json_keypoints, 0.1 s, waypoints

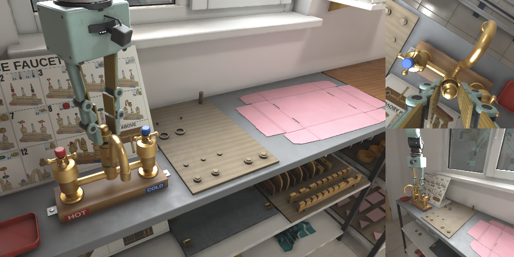R 614 529 967, 0 0 -100, -40 92 0, 32. Camera 109 617 1303, 71 -42 -56, -48 -87 5
{"arm": {"points": [614.4, 529.0, 1087.4, 624.9, 504.5, 967.5, 604.0, 552.6, 967.3]}}

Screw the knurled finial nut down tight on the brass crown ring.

{"arm": {"points": [614.4, 528.8, 1087.3, 622.5, 510.8, 967.4, 606.6, 546.0, 967.3]}}
